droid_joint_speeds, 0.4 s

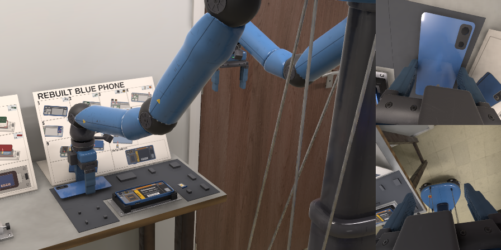R joints -15 42 72 0 -114 15, 634 -67 255, 0 0 -100, 0 -100 0, 94. L joints 28 27 54 0 -81 72, 527 457 19, 0 0 -100, 98 17 0, 75. Torso joints 830. Base. Camera -828 669 764, 86 -35 -37, -36 -93 3

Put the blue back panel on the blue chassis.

[0.00, 0.00, 0.01, 0.00, 0.00, 0.00, 0.00, -0.02, -0.12, 0.35, 0.00, -0.23, 0.02, 0.24, 0.000, 0.000, 0.000, 0.000]
